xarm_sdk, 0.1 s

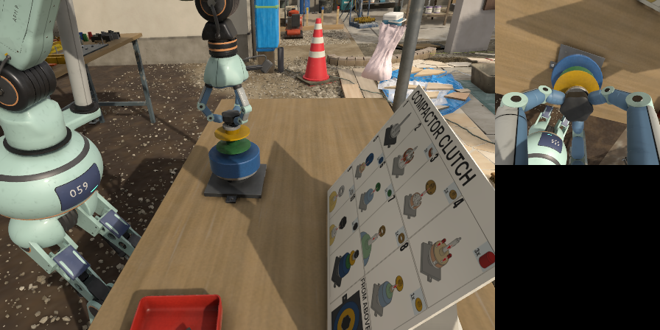R 493 114 171, 1 0 -100, 5 -100 0, 36, tips 0 -28 133, 23 12 133, -21 13 132. Base. Camera 837 -500 480, -38 76 -52, 91 42 -6
arm.set_servo_cartesian([492.5, 113.5, 171.0, -179.9, -0.4, 3.1])
arm.set_gripper_position(215)
arm.move_thumb(0.0, -28.1, 132.7)
arm.move_index(22.6, 12.2, 133.2)
arm.move_middle(-20.7, 12.7, 132.2)
base.move(0.0, 0.0, 0.0)

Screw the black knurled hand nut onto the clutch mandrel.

arm.set_servo_cartesian([490.0, 115.1, 172.5, -179.8, -0.5, -23.9])
arm.set_gripper_position(126)
arm.move_thumb(0.0, -22.2, 130.2)
arm.move_index(7.5, 4.9, 124.4)
arm.move_middle(-8.7, 4.1, 124.2)
base.move(0.1, 0.1, 0.0)
